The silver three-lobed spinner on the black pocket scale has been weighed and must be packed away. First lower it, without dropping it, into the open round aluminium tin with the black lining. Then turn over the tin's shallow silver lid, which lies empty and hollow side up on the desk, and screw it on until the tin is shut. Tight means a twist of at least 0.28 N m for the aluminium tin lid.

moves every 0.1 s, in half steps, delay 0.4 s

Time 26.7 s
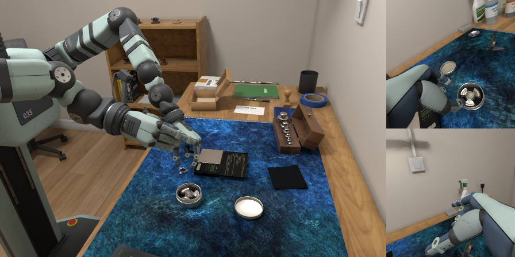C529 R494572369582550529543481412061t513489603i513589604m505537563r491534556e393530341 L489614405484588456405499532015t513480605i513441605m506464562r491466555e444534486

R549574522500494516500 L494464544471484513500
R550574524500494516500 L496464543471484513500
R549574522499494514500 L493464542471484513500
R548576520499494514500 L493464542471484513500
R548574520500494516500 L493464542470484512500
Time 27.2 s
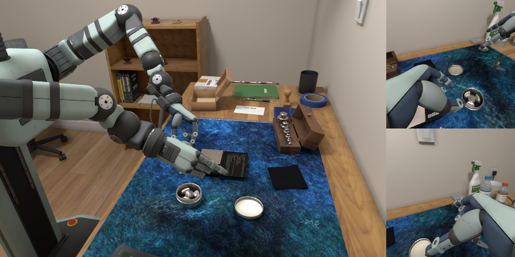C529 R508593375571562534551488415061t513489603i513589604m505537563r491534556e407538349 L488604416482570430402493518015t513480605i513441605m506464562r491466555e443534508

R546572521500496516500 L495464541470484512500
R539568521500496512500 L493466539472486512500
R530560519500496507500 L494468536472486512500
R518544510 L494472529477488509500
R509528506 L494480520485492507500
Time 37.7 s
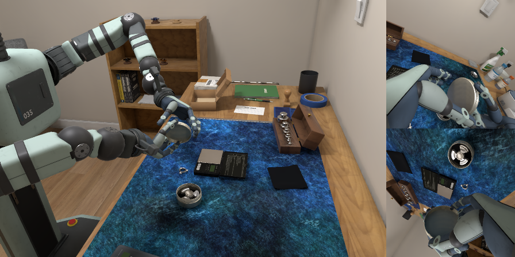C529 R486592409570480569502597526047t513499605i513579605m505538553r491536547e396572331 L486591414491525404403474502081t513511603i518414605m504410605r489410603e443543521

hold
Lt500497501i500499500m500501500r500501500
Lt500494501i500503500m500505500r500504500
Lt500491501i500506500m500508500r500507500
Lt500489500i500509500m500511500r500510499
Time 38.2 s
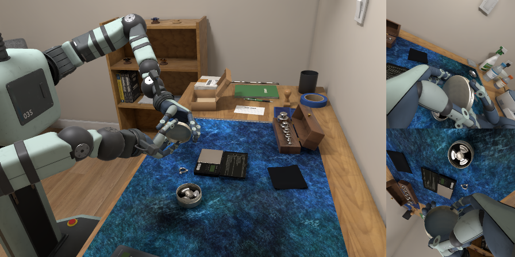C529 R486592409570480569502597526047t513499605i513579605m505538553r491536547e396572331 L486592411491524403404474502081t513511603i518414605m504410605r489410603e444543518

Lt500489500i500510500m500511500r500510499
Lt500499500i500499500m500503500
Lt500495501i500502500m500499500r500503500
Lt500490501i500504501m500500501
Lt500487501i500507501m500502500
hold
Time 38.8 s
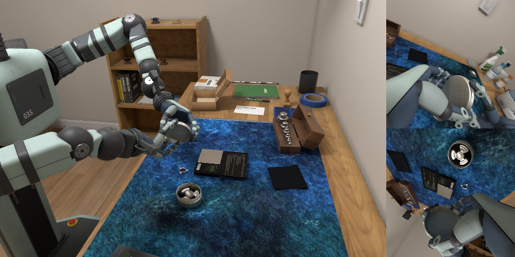C529 R486592409569480569502597526047t513499605i513579605m505538553r491536547e396572331 L486592411491524403404474502068t513501604i518421605m504420605r489422602e444543518

Lt500488501i499508501m500505500r500502500
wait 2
Rt501508501i500491501 Lr500502500
Rt500501500i500499500
Rt500499500i500501500
hold
Rt500499500i500501500
Rt500499500
Rt500496500i500504500
Rt499493499i500507499m500499504r500499503
Ri500507499m500500505r500498505
Rm500500505r500498506
Rm500500505r500499505
Rm500500504
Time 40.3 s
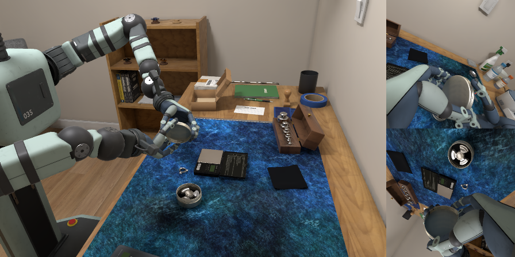C529 R486592409570480569502597526054t514495604i513584605m505538553r491536547e396572331 L486592411491524403404474502068t513501605i517421606m503420605r489424602e444543518

Rm500499504r500500502
hold
L498498504
R498500497 L498494513
R496502490 L498492524502500499500
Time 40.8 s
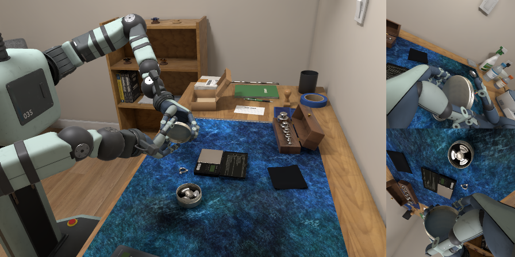C529 R486592409570480569502597526060t513490603i513588604m505537560r491534554e396572331 L486592411491524403404474502068t513501605i517421606m503420605r489424602e444543518

R496502482499500498500 L501492532504502500500
R493502476499500494500 L502496529510506496500t499487501m500503500r501502500e491496520
R489500474497500488500e478514487 L503504512516510492500e498494501
R485496472497498480500 L504512495523512488500
R482490467497498472500 L503518482528514488500
R479488466495500465500 L504518476529514487500
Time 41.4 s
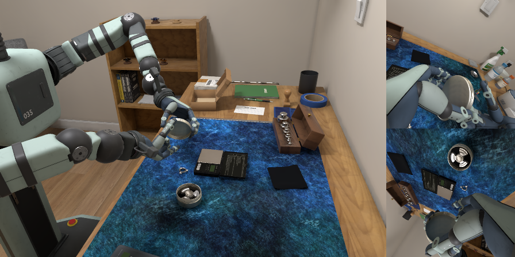C529 R486593407569480569502597526060t513490603i513588604m505536562r491534555e394572330 L486591415491526404403474502068t513501605i517421606m503420605r489424602e443542522

R478488469494500464500 L504518476528514485500
R478486469494500464500 L504520476528516485500
R478486469494498464500 L504520476531516486500
R478486469494498464500 L504520476531514486500
R478486469494500464500 L503520477529514487500
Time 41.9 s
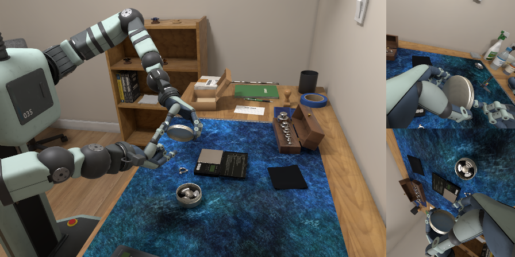C529 R481591398564469571522595522060t513490603i513588604m505536562r491534555e385575325 L488595414484547413402483509068t512500605i517421606m503420605r490424602e443538516

R480488470495500465500 L503520477529516487500
R480488470495500465500 L504520476528516485500
R480486468494498464500 L504520476528514485500
R480486468494498464500 L502520476528514485500
R480486470494500464500 L502520476529514487500
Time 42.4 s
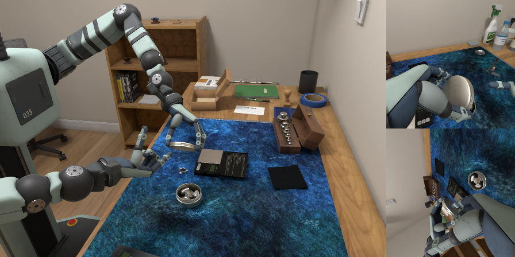C529 R475587389550454574553583516060t513490603i513588604m505536562r491534555e374577321 L489602408480571433402492520068t512500605i517421606m503420605r490424602e444533501

R480484470494500464500 L503522475529514487500
R480484470495498465500 L502522476528516485500
R481486469495498465500 L502526480527514486500
R481486469495500465500 L502532485525512487500
R481486472494500466500 L499538491522510489500
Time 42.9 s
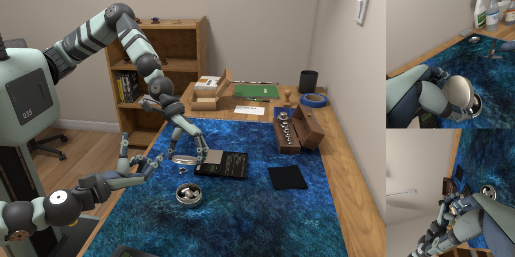C529 R469584380532445577578562512060t513490603i513588604m505536562r491534555e368579320 L490610401483589458406498533068t512500605i517421606m503420605r490424602e442531484

R484486477496500470500 L498538497516508492500
R488488484496498479500 L497530499510506494500
R493494493497498488500 L498518501505504497500
R495496499499500494500 L499508503
Re499512503
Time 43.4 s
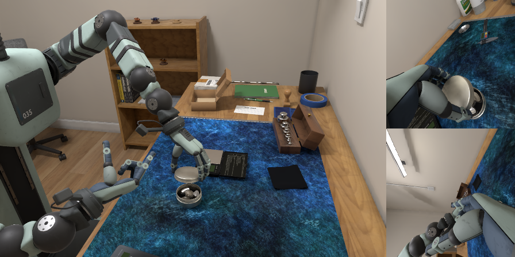C529 R464580372513442581593534510060t513490603i513588604m505536562r491534555e366581320 L490619396491598483410499545068t512500605i517421606m503420605r490424602e438535468

Lt501488501r499502500
hold
hold
R499498503
hold
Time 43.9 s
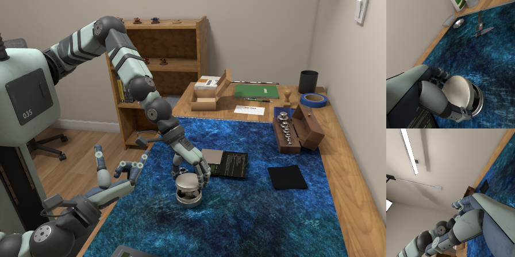C529 R462579369506443582597524510060t513490603i513588604m505536562r491534555e367583321 L490624396493599488412499547068t512500605i517421606m503420605r490424602e438537465

R499496503
R500496504 L499498503
Lt499488501m501503500
hold
hold
L498512504498500501500
